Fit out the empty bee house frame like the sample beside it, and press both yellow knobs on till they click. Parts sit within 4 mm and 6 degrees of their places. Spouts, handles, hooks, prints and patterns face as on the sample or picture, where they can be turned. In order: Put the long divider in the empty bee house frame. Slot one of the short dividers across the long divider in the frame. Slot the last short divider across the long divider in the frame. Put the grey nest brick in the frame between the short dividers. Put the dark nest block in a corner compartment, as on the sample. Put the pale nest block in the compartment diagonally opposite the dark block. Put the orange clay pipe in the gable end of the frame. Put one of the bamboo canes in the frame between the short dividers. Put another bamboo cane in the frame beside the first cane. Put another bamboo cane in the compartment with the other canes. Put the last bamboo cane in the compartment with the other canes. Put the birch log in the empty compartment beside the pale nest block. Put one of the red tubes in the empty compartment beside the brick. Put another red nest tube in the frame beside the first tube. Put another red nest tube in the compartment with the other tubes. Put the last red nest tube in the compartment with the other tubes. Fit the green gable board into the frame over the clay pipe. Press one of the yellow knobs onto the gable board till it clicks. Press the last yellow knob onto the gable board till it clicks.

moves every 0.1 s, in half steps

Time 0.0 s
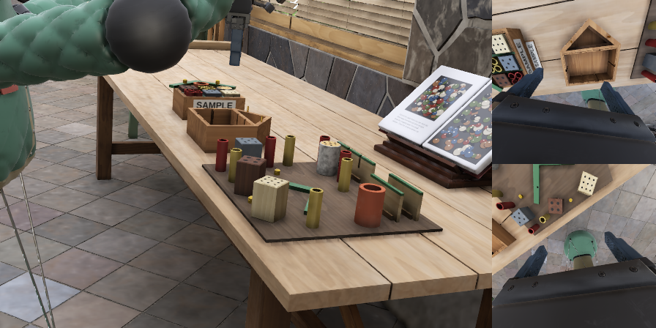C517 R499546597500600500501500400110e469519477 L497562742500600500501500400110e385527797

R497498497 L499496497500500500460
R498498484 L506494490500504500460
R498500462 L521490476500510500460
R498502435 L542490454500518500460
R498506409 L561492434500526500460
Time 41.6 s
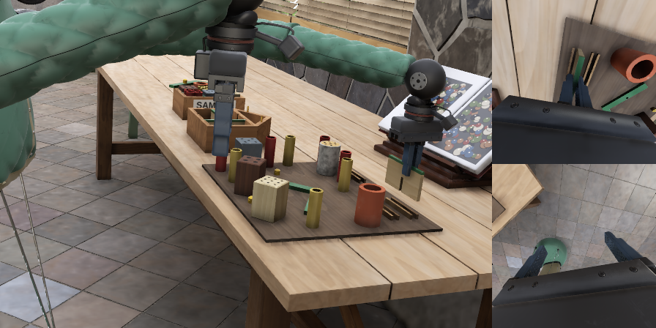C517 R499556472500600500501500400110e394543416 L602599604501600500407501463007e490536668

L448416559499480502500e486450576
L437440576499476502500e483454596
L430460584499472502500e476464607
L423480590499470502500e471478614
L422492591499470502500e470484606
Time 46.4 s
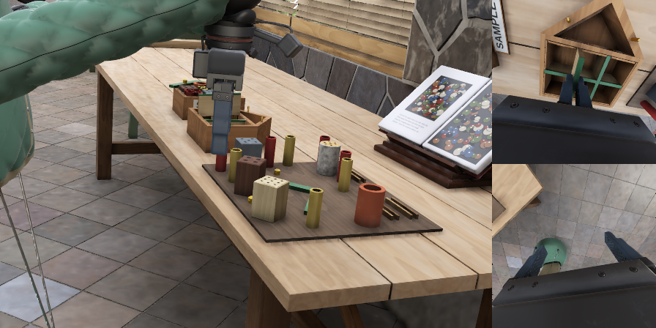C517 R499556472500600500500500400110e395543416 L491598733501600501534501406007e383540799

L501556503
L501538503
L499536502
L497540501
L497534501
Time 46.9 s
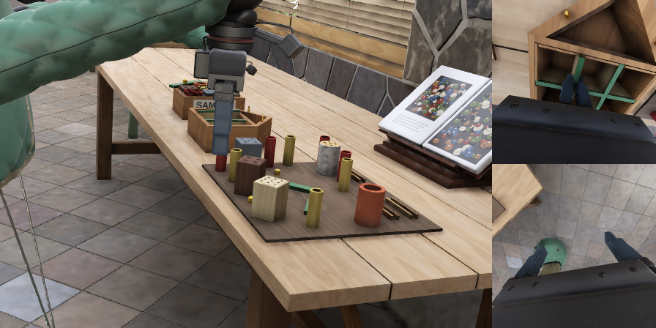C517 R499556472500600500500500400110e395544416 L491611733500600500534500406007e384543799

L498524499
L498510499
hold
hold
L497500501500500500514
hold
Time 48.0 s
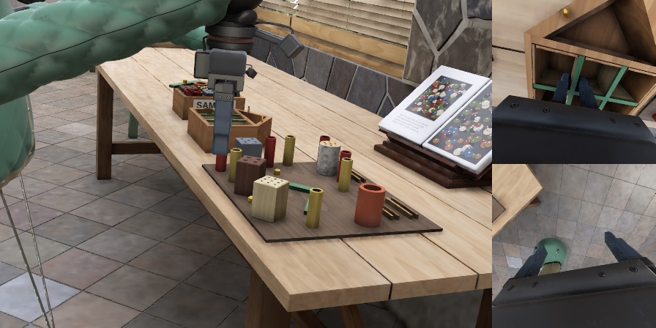C517 R499556472500600500500500400110e395544416 L491610733500600500534500406021e384543799

L501440481
L508442458500500500540e542468487
L518454428500500500540e564454481
L524470404500502500540e588448469
L525484396500502500534e595452463
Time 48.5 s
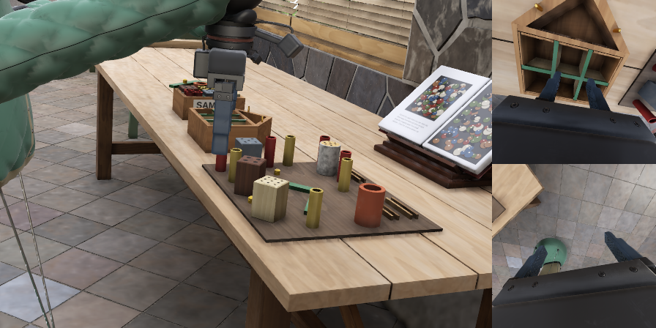C517 R499556472500600500500500400110e395543416 L495599720500600500534500406059e394535796

L524490391e596454459
L523494395e596460455
L523496395e598462449
L525498396e598466445
L525498396498502499500e598468438
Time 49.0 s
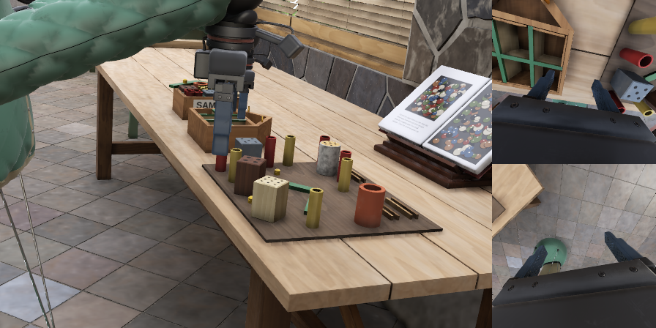C517 R499556472500600500500500400110e394543416 L502598692500600501533501406072e418525784

L525498396e595472435
L525498396e596474429
L524498398500502500500e592478427
L522498403e582478430
L518498419
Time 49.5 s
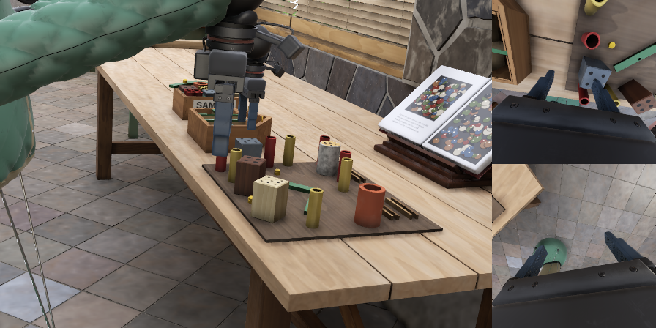C517 R499556472500600500500500400110e394543416 L509598664499600501532501405072e440517767

L512500438
L509502463
L504504480
hold
L498498499
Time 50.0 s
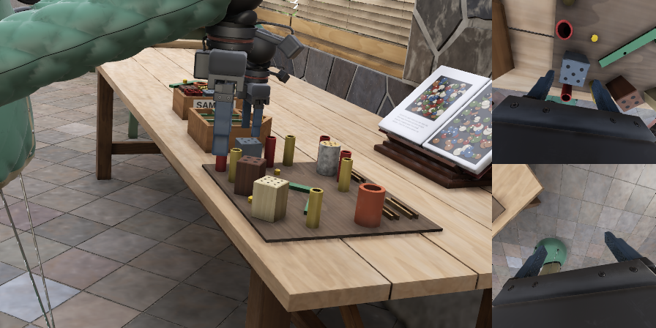C517 R499556472500600500501500400110e394543416 L511599654500600501532501405072e447516760

hold
hold
hold
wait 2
L498498506
hold
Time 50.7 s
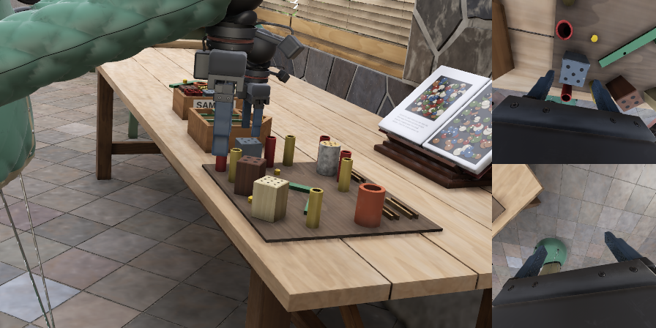C517 R499556472500600500500500400110e394543416 L511599655500600500532501405072e447516760

hold
hold
L497510501
L495524502
L495532502
L497530503e515514491
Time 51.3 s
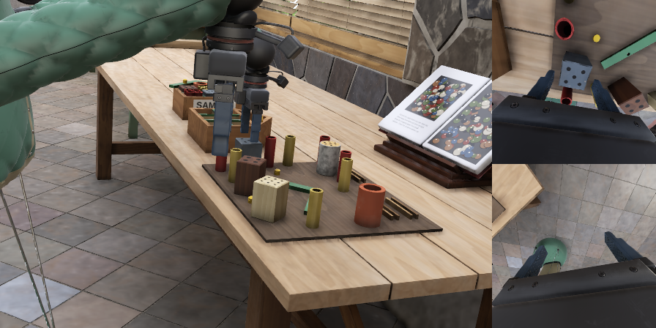C517 R499556472500600500500500400110e394543416 L511603655499600500532501405072e448519761

L499522502e512508492
L497516501e512510492
L497506501e509506493
hold
hold
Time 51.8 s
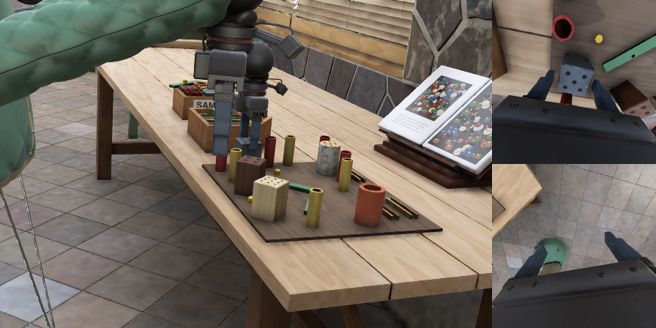C517 R499556472500600500500500400110e394543416 L511607655500600500532500405072e448519760

L499498502498500499460
L499498502498500499460
L499498502500500500460
L497498501500500500490
L497498501500500500490
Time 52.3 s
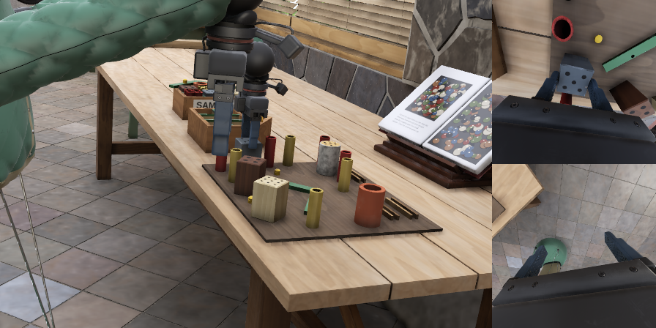C517 R499556472500600500500500400110e394543416 L511607655500600500532500405056e448519760

L497498501500500500490
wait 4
L496476505
L494450509
L488420525
L479408546e458474530
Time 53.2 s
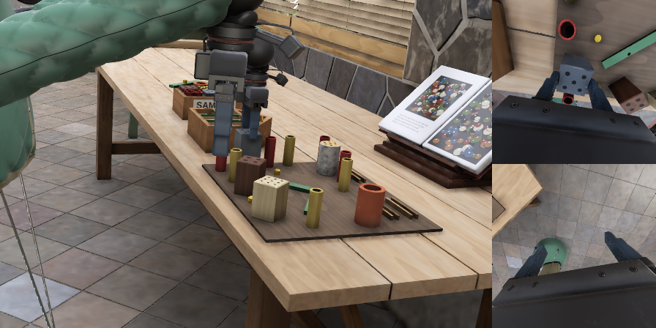C517 R499556472500600500500500400110e394543416 L510599657500600500532500405056e445517762

L469418572e437482548
L460438589e423498562
L454464604500498500500e417520568
L454480609e412528568
L454492609500498500500e412536564
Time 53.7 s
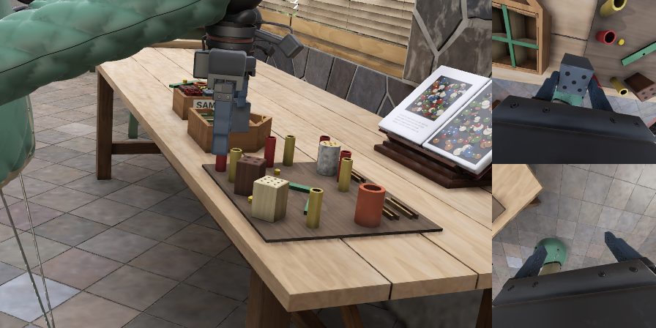C517 R499556472500600500500500400110e394543416 L500586679500600500533500405056e423518779

L452496608e409542560
L450496607500498500500e408548556
L450496607e406550551
L453496606e407548544
L458498598e417548535
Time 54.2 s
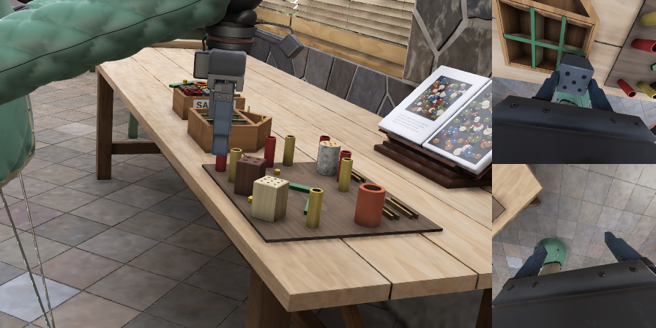C517 R499556472500600500500500400110e394543416 L488586706500600500534500406056e397530794

L466498579502498501500e436542526
L473500560e452528517
L481502542
L488502525
L493500512500500500500
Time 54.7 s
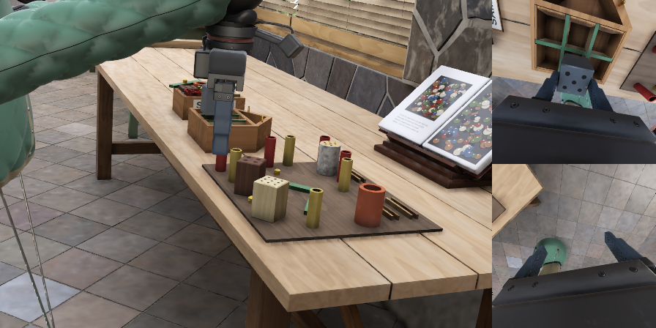C517 R499556472500600500500500400110e395543416 L482587721500600500534500406056e383538799

L496496505
hold
hold
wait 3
L499496497
hold
